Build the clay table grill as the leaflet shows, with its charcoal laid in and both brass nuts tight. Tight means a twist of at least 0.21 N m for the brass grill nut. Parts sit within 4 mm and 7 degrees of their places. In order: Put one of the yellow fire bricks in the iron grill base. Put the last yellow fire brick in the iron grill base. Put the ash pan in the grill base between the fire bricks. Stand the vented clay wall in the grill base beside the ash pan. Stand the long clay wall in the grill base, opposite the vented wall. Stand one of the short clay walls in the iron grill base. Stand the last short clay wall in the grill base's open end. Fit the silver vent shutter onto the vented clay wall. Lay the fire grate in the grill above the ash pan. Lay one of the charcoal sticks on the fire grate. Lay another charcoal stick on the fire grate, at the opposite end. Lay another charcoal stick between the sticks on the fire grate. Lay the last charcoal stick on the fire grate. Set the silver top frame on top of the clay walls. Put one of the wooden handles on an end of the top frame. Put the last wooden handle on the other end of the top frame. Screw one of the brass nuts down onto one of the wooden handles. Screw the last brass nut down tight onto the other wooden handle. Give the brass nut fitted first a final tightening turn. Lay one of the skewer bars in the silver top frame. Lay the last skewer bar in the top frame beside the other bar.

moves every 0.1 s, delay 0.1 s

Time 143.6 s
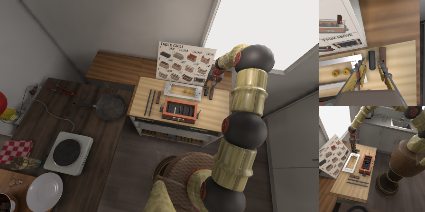C566 R594742395500600499595500467036e577594328

hold
hold
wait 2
R500498498
hold
hold
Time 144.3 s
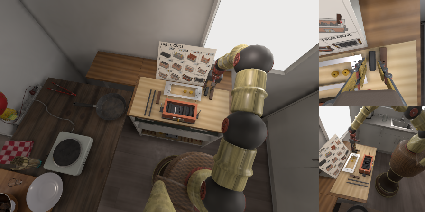C566 R594743395500600499595500467036e577594328

hold
R501504498
R501510498
R501517497500501500500
R501518498
R500515497
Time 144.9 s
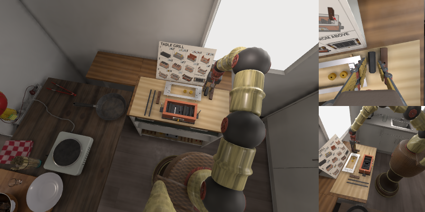C566 R594751395500600499594499467036e577599330

R500508499501500500464
R500502499
hold
hold
R501498499
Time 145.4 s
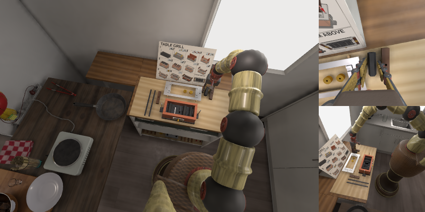C566 R594752395500600500594500467027e577601330

hold
hold
hold
R500497499
R500491498
R498482497
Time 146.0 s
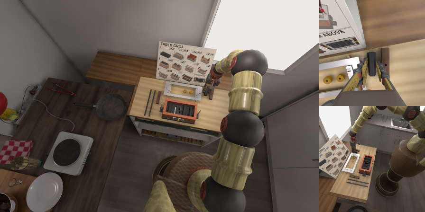C566 R594751395500600499594500467026e577600330

R490470493500499499500
R481461487
R468460478499498498500
R458463471498497498500
R450471466498497498500
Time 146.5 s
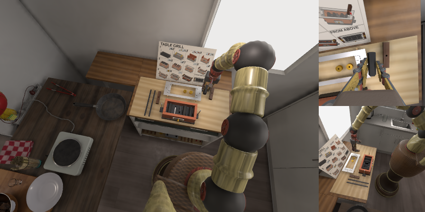C566 R584736388503600500595498469026e568582323

R448476465498497498500
R446484463498496497500
R445487464498496497500
R444491462498497498500
R445492463498497498500
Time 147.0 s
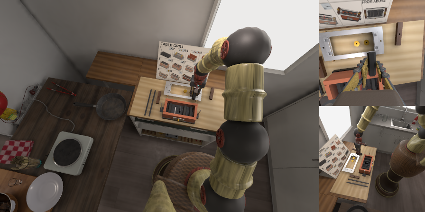C566 R557726371509600498596491475026e549567315

R447495463498497498500
R451497467499497498500
R459501471499497499500
R468503477499498499500
R479505485499499500500
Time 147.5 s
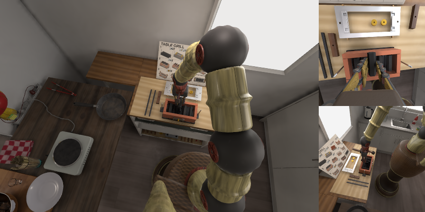C566 R533725355513599498597486480026e533564309

R489508491
R496513496
R499517498500500500500
R500514498
R500508498
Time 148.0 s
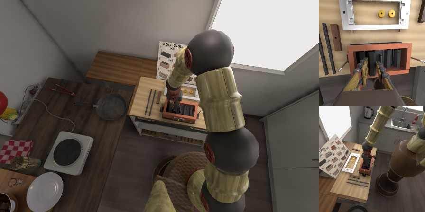C566 R528733351514599496597486481026e530569312

hold
R501499499
hold
R501499499
hold
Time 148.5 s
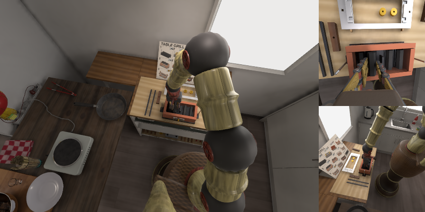C566 R528734352514599497597486481026e530570313

hold
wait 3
R502502497
R503505497
R503509497
R503509498
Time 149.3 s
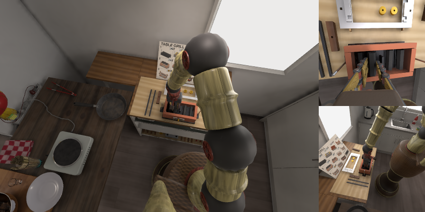C566 R529737351514599497597486481026e530571314

R502509497
R502507498501500500510
R501503499501500499505
R501500499
hold
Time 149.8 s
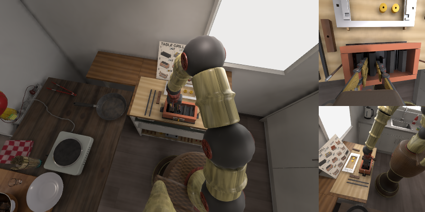C566 R529740351515599497597485481026e530574315

hold
hold
R500498499
R500493499
R499486499
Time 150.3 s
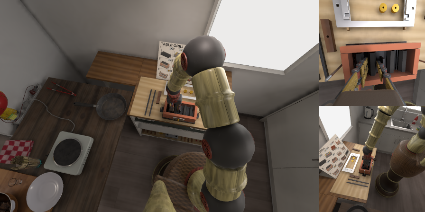C566 R529739351515599497597485481031e530574315

R499478500500501501500
R501474502500504501504
R506474507500512501500
R509476514501522502500
R513481522501532503500
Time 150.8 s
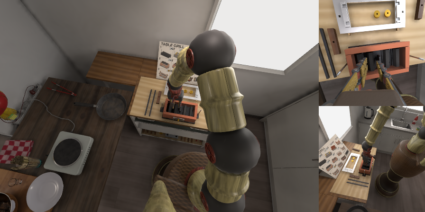C566 R531727356511599496591488459031e534566311

R516487527501538503500
R517494529502542503500
R516499529503543503500
R516504527503542502500
R517508527504541501500
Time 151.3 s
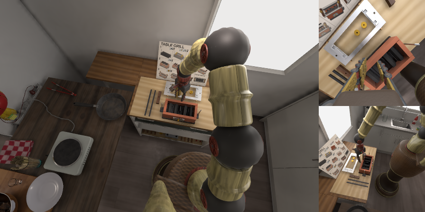C566 R539727371503600494538493408035e543569315

R516513526504540501500
R515517525504537501500
R512521520504530500500
R509523514503522499500
R505521507502513499500
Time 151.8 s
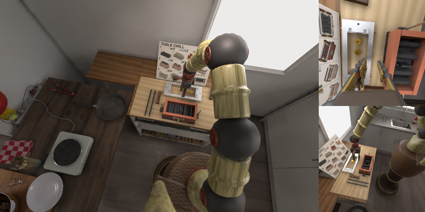C566 R545738382501600498484498401035e547580323

R503517503502506500500
R502510500
R501505499501500500500
hold
R500500498
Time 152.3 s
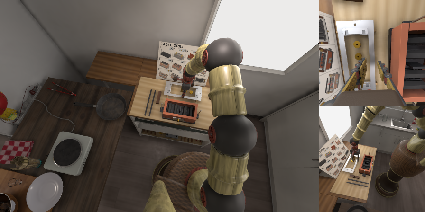C566 R545742382500600499481499402035e548585325

hold
hold
R501499498
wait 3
R501504498
R501510498
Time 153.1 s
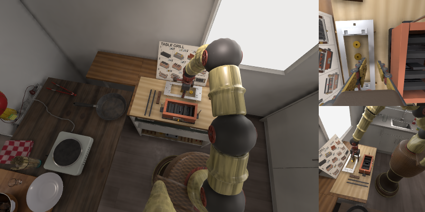C566 R545744382501600499482499402035e548586326

R501516498499501500500
R501518499
R501515499
R501508498501500500465
R500501499
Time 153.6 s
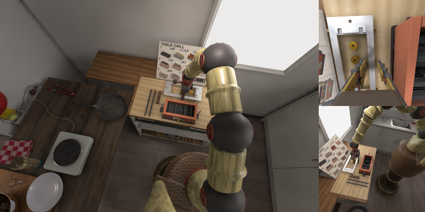C566 R545751382501600498481498402035e548592328

R500499498
hold
hold
hold
hold
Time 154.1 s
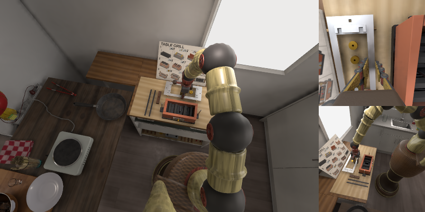C566 R545752382501600499481499402021e548592328

hold
R501497498
R501491498
R500482498
R499466495
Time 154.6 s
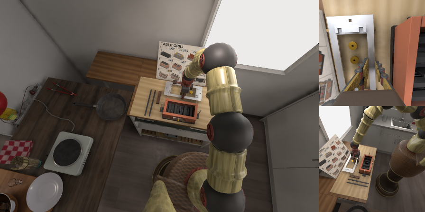C566 R545749381501600498481498402020e548590327

R498453489
R496446478
R493446467
R490453456
R489462448
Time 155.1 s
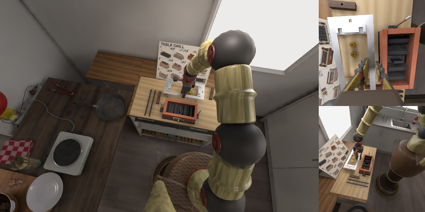C566 R542725369501600500481500402020e546567313

R488475442
R487484441
R488493445
R491498454
R493503465
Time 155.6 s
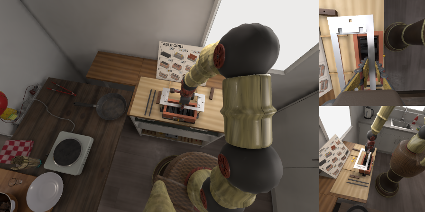C566 R537718342501600499481499402020e543554299

R496505477
R498505487
R500503495
R500501498
hold
